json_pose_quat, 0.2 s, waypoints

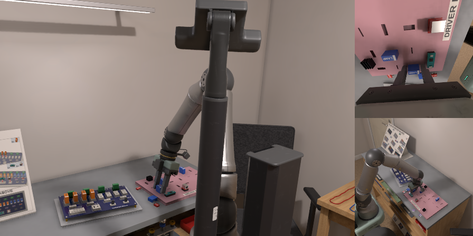R 426 -81 29, -1 27 -96, -100 0 1, 37. Base. Camera -530 623 625, 75 -61 -25, -62 -78 4
{"arm": {"position": [0.426, -0.081, 0.029], "rotation": [0.096, -0.700, 0.700, 0.100], "gripper": 0.037}, "base": [0.000, 0.000, 0.000]}

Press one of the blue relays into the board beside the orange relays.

{"arm": {"position": [0.427, -0.082, 0.029], "gripper": 0.000}}
